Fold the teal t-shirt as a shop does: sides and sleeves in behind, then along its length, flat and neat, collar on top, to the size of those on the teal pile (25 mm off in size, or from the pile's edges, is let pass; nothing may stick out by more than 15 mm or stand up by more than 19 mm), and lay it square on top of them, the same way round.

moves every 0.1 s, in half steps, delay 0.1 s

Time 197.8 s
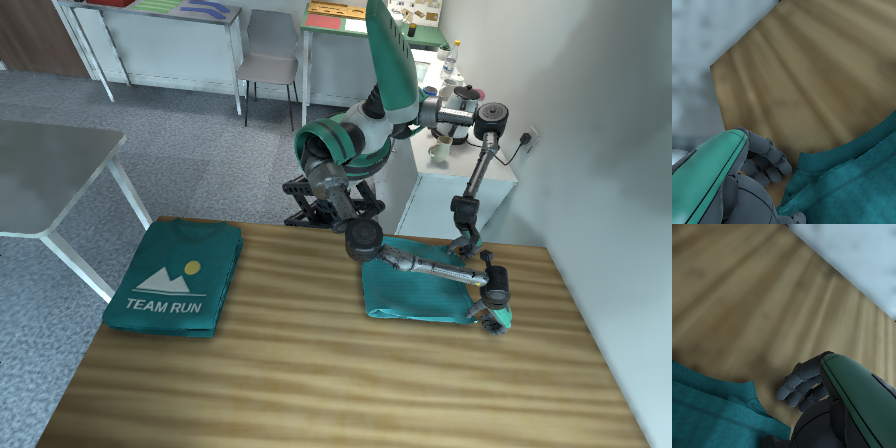C550 R631700340478597502597522490039t515520624i521573626m504574625r488572622l472575609e538651365 L628701395477597500403477502039t515480624i521426625m504426625r488427622l472425610e645623471

R494506500501500507500t502528492i500485496m500492498r500496500 L496504500500500504500t503471491i500515497m500508498r500504500
R496502500501500507500t502525492i500487497m500492499r500496500l500497500 L496502498500500506500t503468488i499517496m500510498r500503500l500503500
R496500500500500506500t502518493i499489497m500492499r500495500l500496500 L498500499500500506500t502477491i499513496m500509498r500505500l500504500
R497500501500500506500t500503500i500496500m500495500r500494500l500494500 L497500501500500506500t501490497m500507499r500506500l500506500
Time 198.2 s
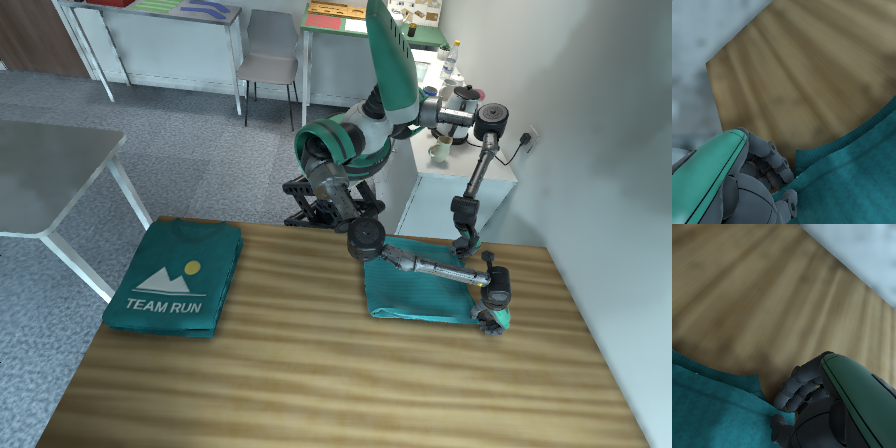C550 R630701339474596503596527489001t517546618i521558622m504565623r488566622l473569609e540651365 L627702395474597501403474502001t517453617i520439623m504435623r488432622l472430610e645623472

R496502500501500509500t500499501r500495500l500494500 L496502500501500507500t500496499i500508498r500506500l501506500
R496504500501500509500t500497502i500497500r500496500l500495500 L496504500501500507500t500500501i500506499m500503500r500505500l501505500
R496504500501500507500t499495503i500498501m500499501r500496500l500496500 L496504500501500509500t499503502i500505499m500502500l500504500
R496504500501500509500t500496502i500498500 L495504502501500509500t499503502i500505499r500503500
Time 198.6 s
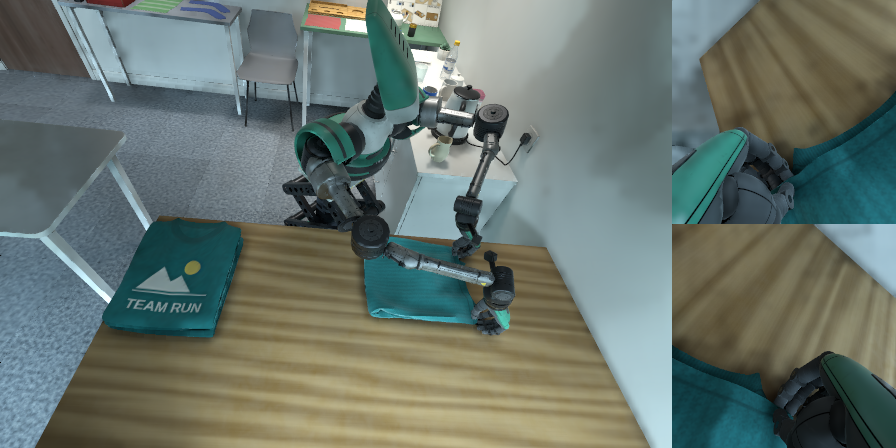C550 R629701340468595503594532489000t516545619i521557623m504562624r488560622l473562609e542650366 L626702395470595501405470502000t517453618i520439624m504438624r488439622l473437610e646624472

R496504500501500509500t500497502m500499501r500497500l500498500 L495504502501500509500t499504502i500504499m500502500l500502500
R496504500500500511500t500503499i500497499m500497499l500498500 L496504500500500511500t500497500i500506499m501503500
R496504500502500512500m500498500r500498500 L496504500499500513500t501490496i500509497m501505499l500501500
R497504501502500512500t501510496i499494498m500497499 L496504500500500511500t502482492i500513496m501507498r499501500l500501500
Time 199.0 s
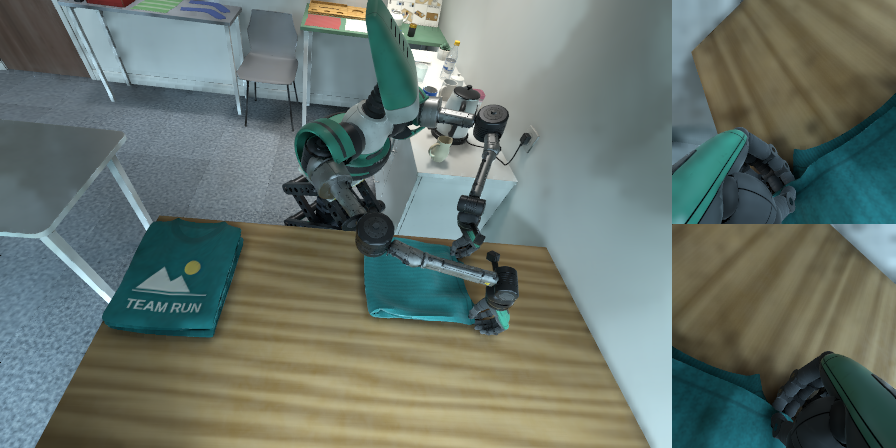C550 R628701340462593504592538489000t516542621i521555623m504559624r488557622l473559609e546649369 L625702395463593501407463502000t516456620i520441624m504440624r488441622l472439610e647626474

Rt502517493i499490497m500496499l500499500 L496504500t502480490i500515494m500507497r499502500l500502500
R496504498t502516493r500499500l500499500 Lt502481491i499514495
Rt502513495i500492497r500498500l500498500 Lt501484492i499513495m500506498r500502500l500502500
R496504498t502509497i500493498l500498500 Lt501487494i499512496m500505498
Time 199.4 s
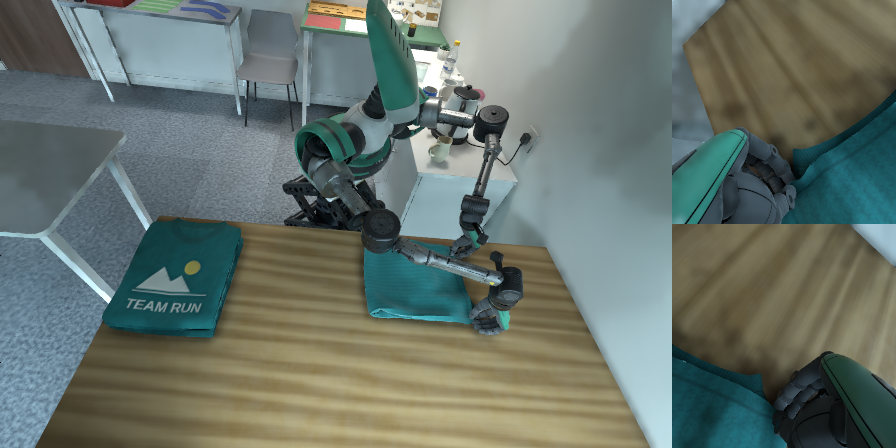C550 R628702340459591505590541490000t515545621i520554624m504557623r488556622l472558609e548648370 L625701395460592501409460502000t517455620i521441624m504441624r487443622l472441610e647626474

Rt501504499i500496499m501499500r500498500l500498500 Lt501491497i500510497m500504499r500502500l500502500
Rt501506498i500494498m501498500l500498500 Lt502485493i500513495m500506498
R498506499t501505498i500495498r500498500 Li500514495
Rt502512495i499491497m500496499 L500504500t502478489i499517493m501508497
Rt503521489i499486494m500494497 Lt503477488i499518493m501508497r500501500
Rt503524487i499485493m500493497 Ll500501500
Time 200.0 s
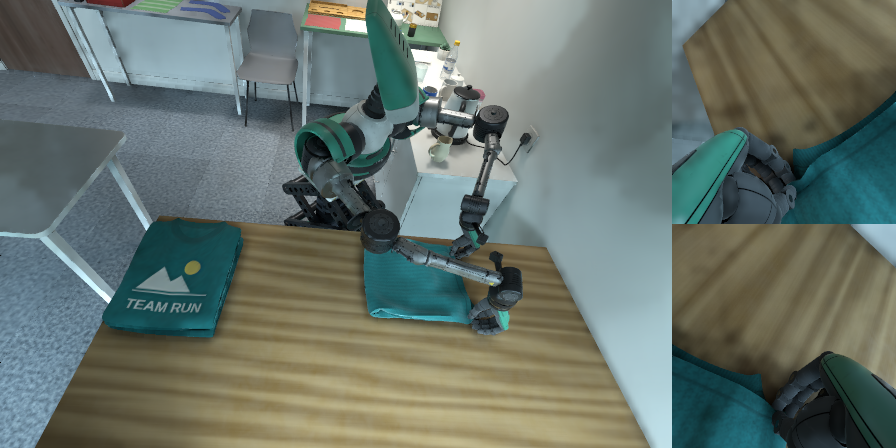C550 R627702340459591505591541490000t516544621i521554624m504556624r488552622l472555609e548648370 L625701395460592501409460502000t516455621i520441625m504442625r487445622l472443610e647626474

Rt504525487i499484493m500493497l500499500 L497504501502500501500t503476487i500519492m500509496
Lr500501500
Rm500494498r500499500 Ll500501500
R497504501t503521488i493488495m501493497r500498500l500498500 L500504500i497519492m501509496
